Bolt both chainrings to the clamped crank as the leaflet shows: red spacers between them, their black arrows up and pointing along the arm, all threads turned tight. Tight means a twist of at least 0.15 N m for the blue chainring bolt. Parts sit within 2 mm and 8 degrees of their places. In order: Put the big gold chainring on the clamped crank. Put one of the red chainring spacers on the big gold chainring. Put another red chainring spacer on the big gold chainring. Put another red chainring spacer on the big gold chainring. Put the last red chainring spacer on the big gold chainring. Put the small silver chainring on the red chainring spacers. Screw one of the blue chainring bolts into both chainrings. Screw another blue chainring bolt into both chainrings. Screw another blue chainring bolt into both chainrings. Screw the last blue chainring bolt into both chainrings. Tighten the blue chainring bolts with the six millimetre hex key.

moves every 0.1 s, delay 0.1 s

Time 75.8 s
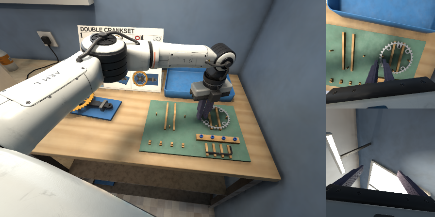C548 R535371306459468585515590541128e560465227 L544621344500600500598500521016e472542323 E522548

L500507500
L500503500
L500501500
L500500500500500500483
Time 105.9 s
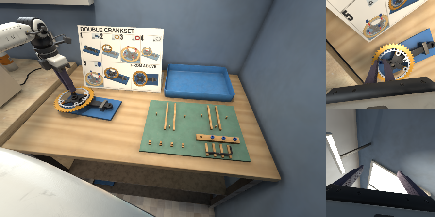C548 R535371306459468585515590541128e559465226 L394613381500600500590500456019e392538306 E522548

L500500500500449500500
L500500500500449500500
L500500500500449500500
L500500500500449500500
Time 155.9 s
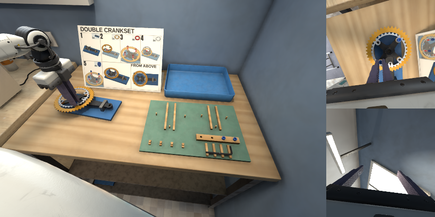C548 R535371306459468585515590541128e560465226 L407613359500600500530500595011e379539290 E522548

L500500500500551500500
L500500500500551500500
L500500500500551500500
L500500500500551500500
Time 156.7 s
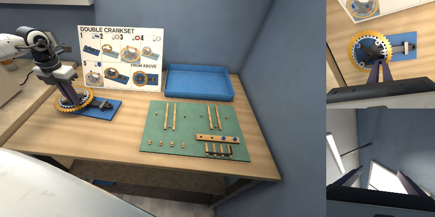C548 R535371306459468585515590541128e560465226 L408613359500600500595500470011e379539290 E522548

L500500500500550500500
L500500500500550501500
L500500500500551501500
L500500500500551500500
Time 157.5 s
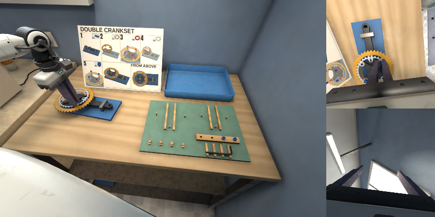C548 R535371306459468585515590541128e559465226 L408613359500600500470500405011e378539290 E522548

L500500500499551500500
L500500500499551500500
L500500500500551500500
L500500500500551501500
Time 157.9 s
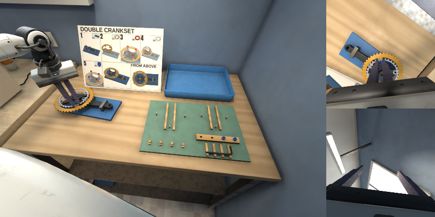C548 R535371306459468585515590541128e560465226 L408613359500600500411500454011e379538290 E522548

L500500500500547501510
L500500500500529500508
L500500500500510500500
hold
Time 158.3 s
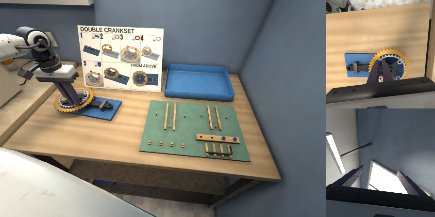C548 R535371306459468585515590541128e560465226 L408613359500600500400500508011e379539290 E522548

hold
hold
hold
hold
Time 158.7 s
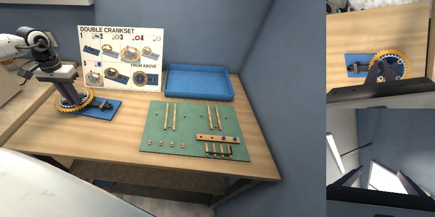C548 R535371306459468585515590541128e560465226 L408613359500600500400500508019e379539290 E522548

L500500500500497500500
L500500500500480500500
L500500500500461500500
L500500500500453500500
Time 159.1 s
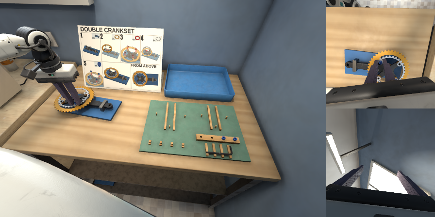C548 R535371306459468585515590541128e560465226 L408613359500600500401500486019e379539290 E522548

L500500500500452500500
L500500500500451500500
L500500500500451500500
L500500500501452500500
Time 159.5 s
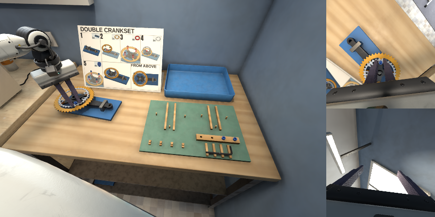C548 R535371306459468585515590541128e560465226 L408613359500600500430500429019e379539290 E522548

L500500500501452500500
L500500500500452500500
L500500500500452500500
L500500500500452500500e500497500
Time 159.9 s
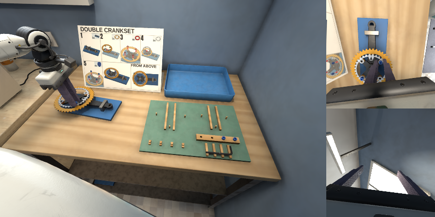C548 R535371306459468585515590541128e560465226 L408613359499600500506500400019e379539290 E522548

L500500500500452499500
L500499501501452499500
L499501499500451500500
L500500500500451500500
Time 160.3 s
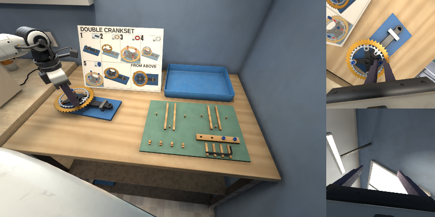C548 R535371306459468585515590541128e559465226 L407613359500600500572500431019e379539290 E522548

L500500500500455500500
L500500500500473500500
L500500500500491500500
hold
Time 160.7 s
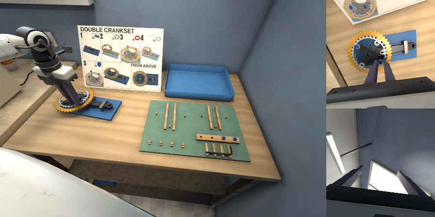C548 R535371306459468585515590541128e559465226 L407613359500600500597500476019e379539290 E522548

L500500500500500500480
hold
hold
hold
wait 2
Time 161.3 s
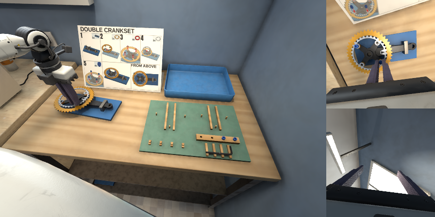C548 R535371306459468585515590541128e559465226 L407613359500600500597500477012e379539290 E522548

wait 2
L500500500500520500500
L500500500500540501500
L500500500500546500500
L500500500500547500500
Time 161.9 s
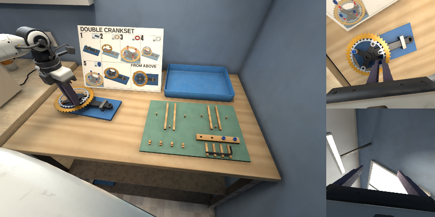C548 R535371306459468585515590541128e559465226 L408613359500600500590500457012e379539290 E522548

L500500500500547500500
L500500500500547500500
L500500500500547500500
L500500500500547500500
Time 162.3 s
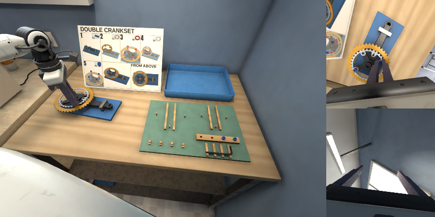C548 R535371306459468585515590541128e559465226 L407613359500600500531500405012e379539290 E522548

L500500500500547500500e500496501
Re502500501 L500500500500544500510
L500500500500527500500
hold
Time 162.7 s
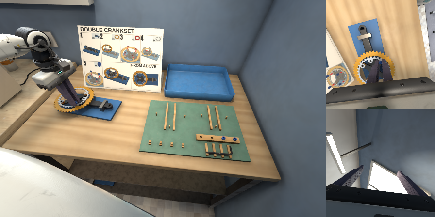C548 R535371306459468585516590541128e559465226 L408614359500600500463500407012e379538290 E522548

hold
hold
hold
hold
L500490500
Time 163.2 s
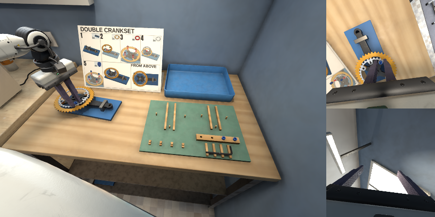C548 R535371306459468585515590541128e560465226 L408614359500600500456500410022e379538290 E522548

L503480499
L513475496500497500500
L525476493499492500500
L538486491499488500500
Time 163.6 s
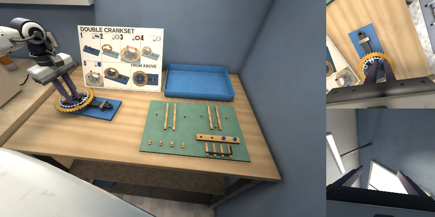C548 R535371306459468585515590541128e560465226 L410606358500600501457501410022e378538290 E522548

L546495489500486500500
L549500488500485500500
L550500488500485500500
L550500487499485499500
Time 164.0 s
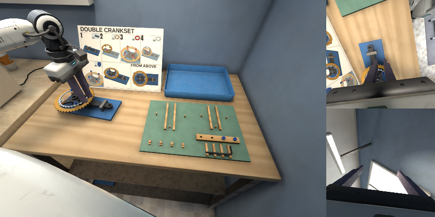C548 R535371306459468585515590541128e560465226 L429602354500600500477500403022e382536295 E522548

L550500487499484499500e518492521
L549500488500484499500e521490522
L550499488500485499500
L550500487500485499500
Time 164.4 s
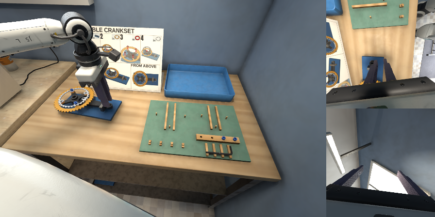C548 R535371306459468585515590541128e560465226 L448602349499600500498500400022e390532305 E522548

L549500488500485499500
L549500488500485499500
L550500488500484499500e535492521
L550500488500484499500e538491520
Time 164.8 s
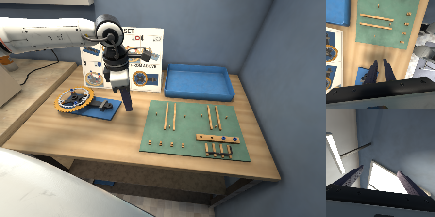C548 R535371306459468585515590541128e560465226 L473602342500600500523500403022e404530315 E522548

L549499488500485499500
L549499487500485499500
L549500488500485499500
L549500488500485500500
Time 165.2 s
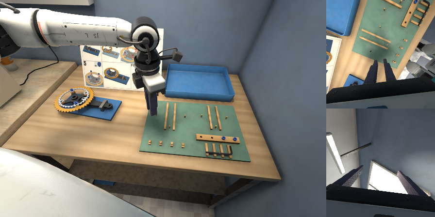C548 R535371306459468585515590541128e560465226 L495602337500600500546500411022e422527323 E522548

L549500488500484500500
L550499488500484499500e547495504
L550499488500485499500
L549500488501485499500
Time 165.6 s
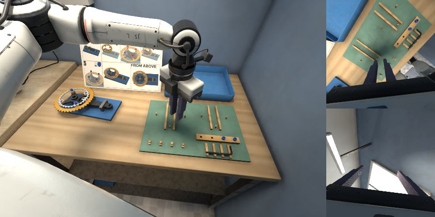C548 R535371306459468585515590541128e560465226 L518602331500600499566500425022e443526327 E522548

L549500487501485499500
L549500488500485499500
L549500488500485499500
L547503489501485499500
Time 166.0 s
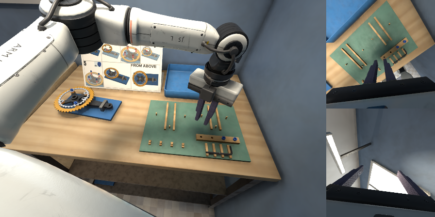C548 R535371306459468585515590541128e560465226 L540602326500600500582500442022e465526324 E522548

L543506490501485499500
L532515493501486499500
L520523496500488500500
L509523499500492499500
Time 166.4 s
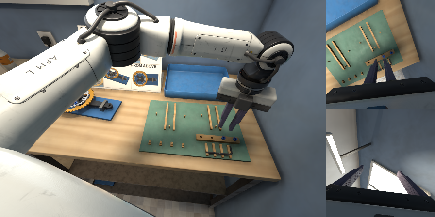C548 R535371306459468585515590541128e559465226 L557604321500600500592500460022e483529317 E522548

L503518500501495499500
L500511501
L500506500
hold
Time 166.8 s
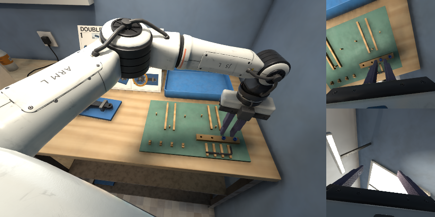C548 R535371306459468585515590541128e560465226 L561613320500600500596500471022e487534316 E522548

L500501500
hold
hold
hold
L499508500500499500500
